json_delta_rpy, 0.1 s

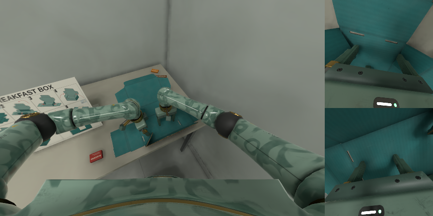R 449 -25 16, -15 -5 -99, -35 94 0, 80. L 415 105 24, 9 -17 -98, 90 44 1, 110. Base. Head 0 54. Camera 126 1 611, 58 0 -81, 0 -100 0

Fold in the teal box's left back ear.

{"left": {"position": {"x": -7.4, "y": 7.4, "z": 3.3}, "rotation": {"roll": -0.1, "pitch": 0.0, "yaw": -0.1}, "grip": 0.91}}
